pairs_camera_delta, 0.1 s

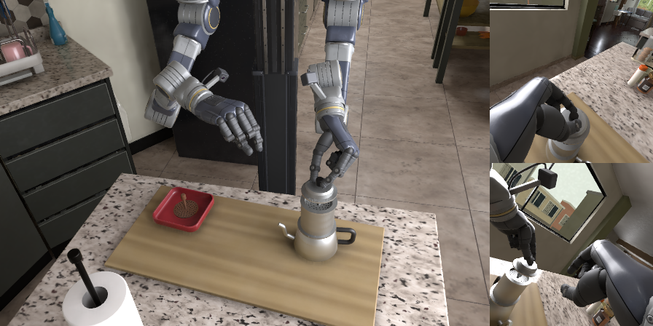R 16 -33 858, 51 85 11, 51 -19 -84, 10, tips 15 29 124, 15 64 125, 6 43 74, -10 40 66, -22 39 59. L 158 34 866, -46 89 6, -71 -40 57, 4, tips 15 -32 124, 17 -58 126, 6 -45 63, -10 -42 56, -22 -41 51. Base. Camera 795, -6 -78 -62

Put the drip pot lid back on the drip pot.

R: position x=-1 y=+0 z=+0 grip=+1 thumb thumb_x=+0 thumb_y=+0 thumb_z=+0 index index_x=-1 index_y=+0 index_z=+0 middle middle_x=+0 middle_y=+1 middle_z=+0 ring ring_x=+0 ring_y=+0 ring_z=+1 little little_x=+0 little_y=+0 little_z=+0 | L: position x=+0 y=+5 z=+3 rotation rx=-0.2 ry=-0.1 rz=-0.1 grip=-4 thumb thumb_x=+1 thumb_y=-12 thumb_z=-4 index index_x=+1 index_y=+12 index_z=-4 middle middle_x=+0 middle_y=+1 middle_z=+0 ring ring_x=+0 ring_y=+0 ring_z=+0 little little_x=+1 little_y=+1 little_z=+1 | base forward=+0 left=+0 turn_left=+0.0
